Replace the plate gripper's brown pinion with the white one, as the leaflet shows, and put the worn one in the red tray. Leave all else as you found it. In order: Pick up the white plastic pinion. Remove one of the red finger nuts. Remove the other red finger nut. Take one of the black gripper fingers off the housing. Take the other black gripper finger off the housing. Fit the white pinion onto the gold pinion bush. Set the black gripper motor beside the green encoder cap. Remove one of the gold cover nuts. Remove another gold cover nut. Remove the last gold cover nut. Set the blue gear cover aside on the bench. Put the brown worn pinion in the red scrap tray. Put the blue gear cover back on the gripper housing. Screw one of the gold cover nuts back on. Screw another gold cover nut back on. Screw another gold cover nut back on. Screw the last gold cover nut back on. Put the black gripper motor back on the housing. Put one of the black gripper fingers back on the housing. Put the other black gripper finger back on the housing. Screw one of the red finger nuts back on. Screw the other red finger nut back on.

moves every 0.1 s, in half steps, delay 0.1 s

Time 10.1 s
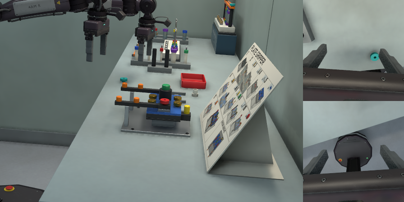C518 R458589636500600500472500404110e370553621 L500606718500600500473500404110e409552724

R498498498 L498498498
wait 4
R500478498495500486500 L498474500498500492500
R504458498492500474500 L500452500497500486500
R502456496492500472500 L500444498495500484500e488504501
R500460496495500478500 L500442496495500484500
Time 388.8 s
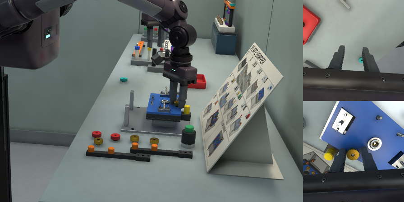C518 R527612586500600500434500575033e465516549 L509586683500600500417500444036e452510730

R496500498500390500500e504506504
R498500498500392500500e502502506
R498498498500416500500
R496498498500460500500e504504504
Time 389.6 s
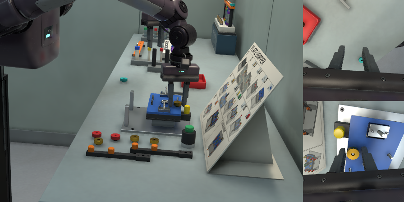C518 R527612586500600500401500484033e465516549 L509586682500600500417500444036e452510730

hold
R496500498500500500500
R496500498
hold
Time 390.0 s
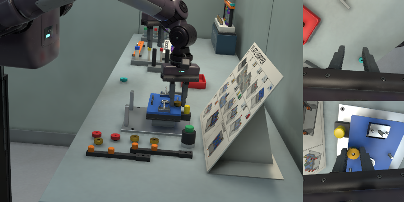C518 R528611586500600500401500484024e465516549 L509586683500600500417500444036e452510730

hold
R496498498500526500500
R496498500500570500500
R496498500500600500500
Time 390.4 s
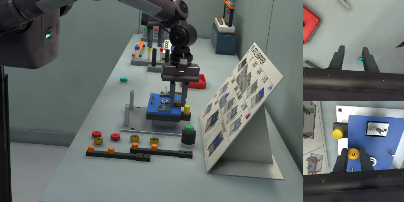C518 R528612586500600500400500499023e465516548 L509586683500600500417500444036e452510730

R494498500500608500500
R494498500500610500500
R494498500500610500500e506520498
R494498500502610500500e504510502
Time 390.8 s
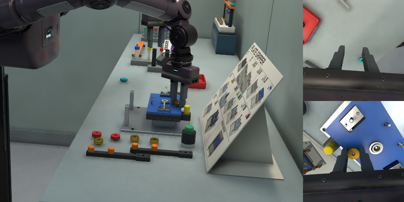C518 R528612586500600500432500573023e467522546 L509586682500600500417500444036e452510730

R494498500502610500500e504504506
R494498500500608500500e504504506
R494498500500608502500e504506506
R494498502502610502500e504506506
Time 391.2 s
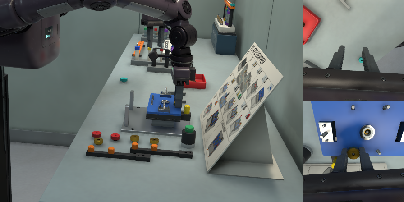C518 R528612586500600500508500600023e467522545 L509586682500600500417500444036e452510730

R494498502502610500500e502500506
R494498502500610500500e502502506
R494498502500610500500e504504506
R494498502502608500500e504506504
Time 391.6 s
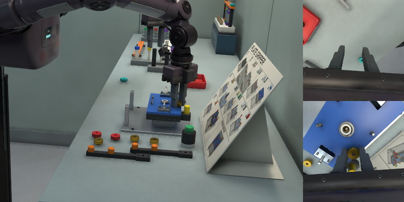C518 R528612586500600500580500561023e467523545 L509586682500600500417500444036e452510730

R494498502502608500500e504504506
R494498502502602500500e503500508
R494498502500586500500e503502508
R496498502500576500500
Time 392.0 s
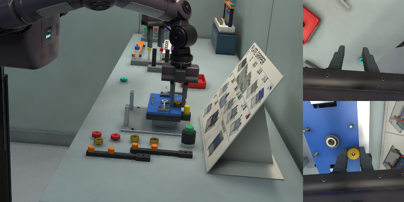C518 R528612586500600500599500487023e467522545 L509586682500600500417500444036e452510730

R496498502502574500500e505504508
R496498502502574500500
R496498502502574500500e504502506
R498498500500478500500e501500508
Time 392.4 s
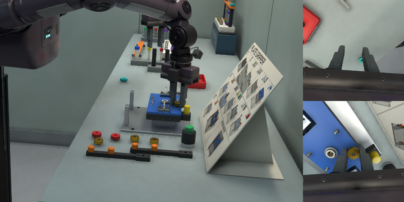C518 R527612586500600500577500436023e467523545 L509586682500600500417500444036e452510730

hold
hold
hold
hold
R496498498500498500514
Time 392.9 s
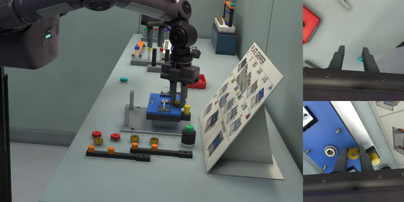C518 R527612586500600500586500450023e467523545 L509586682500600500417500444036e452510730

R496498498500498500513
hold
hold
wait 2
R498490498500494500500
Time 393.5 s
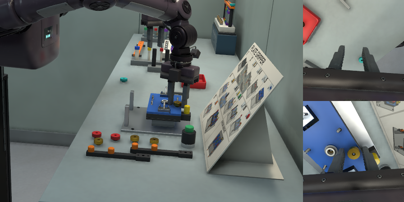C518 R527612586500600500587500450036e467523545 L509586683500600500417500444036e452510730

R498468500500478500500
R487450491500462500500
R462452473500448500500
R441464453500438500500
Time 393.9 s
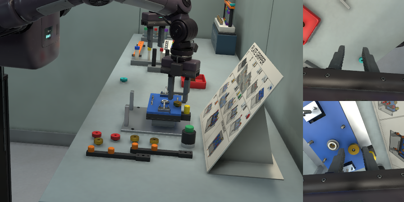C518 R527606585500600500594500465036e465519545 L509586683500600500417500444036e452510730

R428480442502434500500e451466430
R422492438502434500500e447472430
R422498440500436500500e445480434
R422502442500436500500
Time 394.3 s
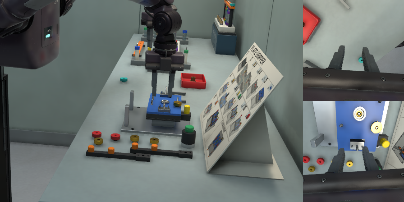C518 R512600574500600500599499513036e454511529 L509586682500600500417500444036e452510730

R422504442500436500500
R420506440498434502500
R422512440498434502500
R424518442500436500500e435506451
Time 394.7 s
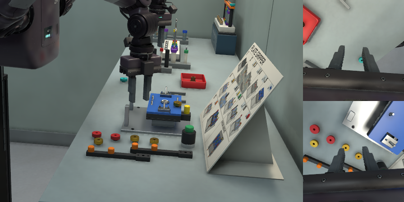C518 R496602560501600500581499559036e440509515 L509586682500600500417500444036e452510730

R426524442500436500500e435514453
R428534446500434502500e442540447
R435548451500434502500e452558450 L498498500
R449560460500436500500e463562459
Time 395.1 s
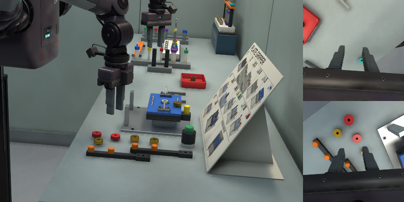C518 R479607548500600500542499591036e425514502 L509586682500600500417500444036e452510730

R466564473498436500500e484556473
R481554487498444500500e501544486
R492528495500470500500
hold
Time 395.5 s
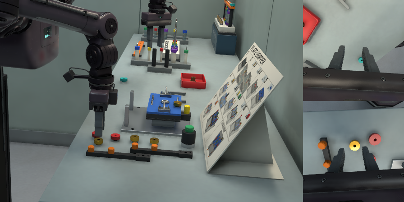C518 R472621541500600500496500600036e420526496 L509586682500600500417500444036e452510730

R498498502
hold
hold
hold
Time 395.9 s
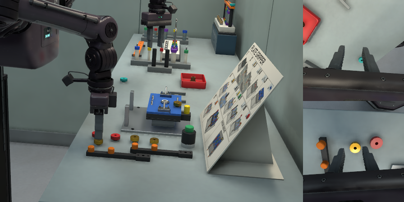C518 R471621541500600500493500600036e420527495 L509586682500600500417500444036e452510730

R500498502
hold
hold
hold
R498516502
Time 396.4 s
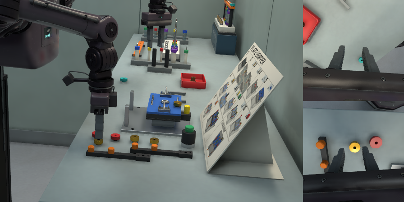C518 R472621542500600500493500600036e420527495 L509586682500600500417500444036e452510730

R496530504e514514501
R496530504e512520499
R498522504e510516499
R498512502e508510501
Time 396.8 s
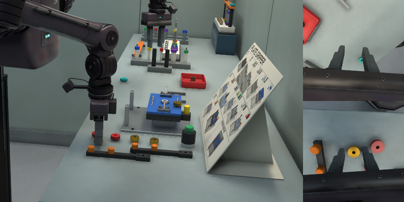C518 R471627542500600500493500600036e422530495 L509586682500600500417500444036e452510730

hold
hold
hold
R496500500498502500464
hold
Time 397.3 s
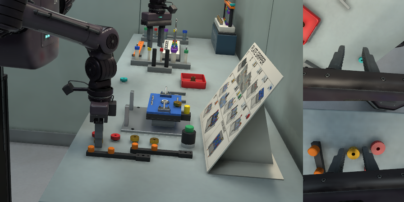C518 R471628542500600500493500600036e422531495 L509586682500600500417500444036e452510730

R498498500500500500500
hold
hold
hold
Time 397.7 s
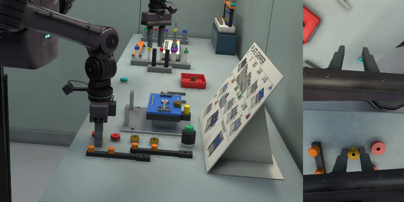C518 R471628542500600500494500600024e422531495 L509586682500600500417500444036e452510730

R498484502500490500500
R498460502500474500500
R505436508500460500500
R519422519500448500500
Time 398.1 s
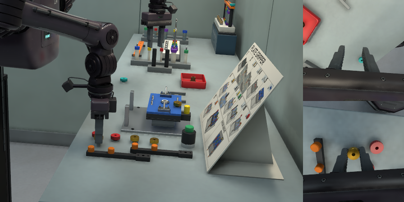C518 R471624543500600500484500599024e421530495 L509586682500600500417500444036e452510730

R534424535500440500500
R550436552500438500500e559446543
R561452563500438500500e574444558
R565464567500438500500
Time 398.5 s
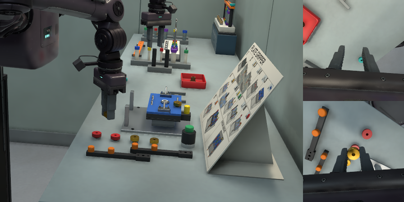C518 R479608550500600500444500583024e427521500 L509586682500600500417500444036e452510730

R567474569500438500500
R569482569500440500500
R569486569500440498500
R569490569500438498500
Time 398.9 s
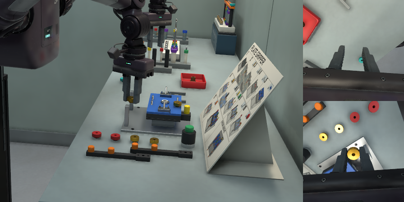C518 R494602565499600499412500548024e443512515 L509586682500600500417500444036e452510730

R569492569500438500500
R569496569502438500500e553490592
R569500569502438498500e545492596
R569500569500438498500e543502599
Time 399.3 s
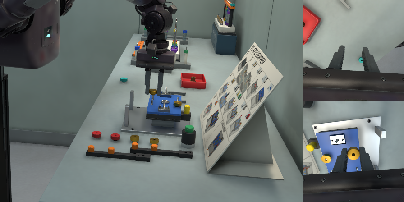C518 R510601581499600500400499502024e456509534 L509586683500600500417500444036e452510730

R563504563500440498500e537510597
R556512554500440498500
R541518539500446498500
R522524522500460500500
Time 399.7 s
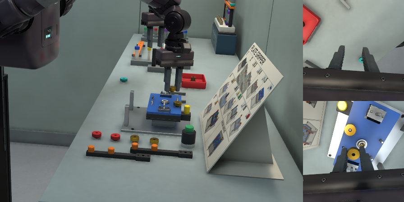C518 R524603596500600499410500456024e463510555 L509586683500600500417500444036e452510730

R508520507502478500500
R500508500502492498500
R498500498
hold
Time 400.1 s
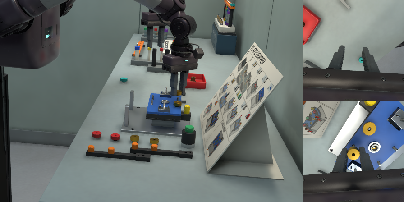C518 R528607599500600500420500439024e465512560 L509586683500600500417500444036e452510730

hold
hold
hold
R496498496
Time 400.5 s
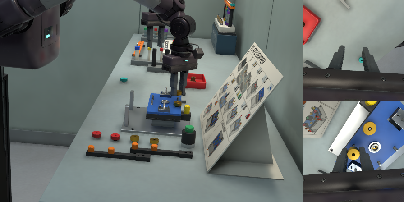C518 R528607600500600500420500439024e465512560 L509586683500600500417500444036e452510730

hold
R496498496
hold
hold
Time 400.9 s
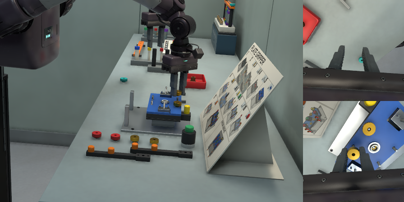C518 R528607599500600500420500440024e465512560 L509586683500600500417500444036e452510730

hold
R498500498
R498502498
R498504498
R498506498
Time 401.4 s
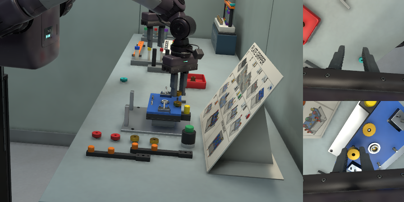C518 R528607599500600500420500440024e465513560 L509586683500600500417500444036e452510730

R496508498
R496508498
R496508498
R496510500
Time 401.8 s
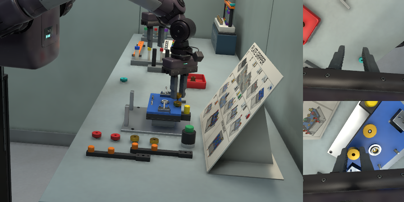C518 R528609599500600500420500440024e466513560 L509586683500600500417500444036e452510730

R496510500
R496508500
R496498498
hold
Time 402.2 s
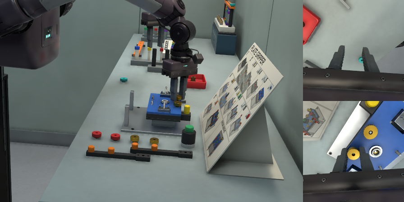C518 R528611599501600500420500440024e466514560 L509586682500600500417500444036e452510730

R496498500
hold
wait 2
R496498500500546502500
R496498500500592502500
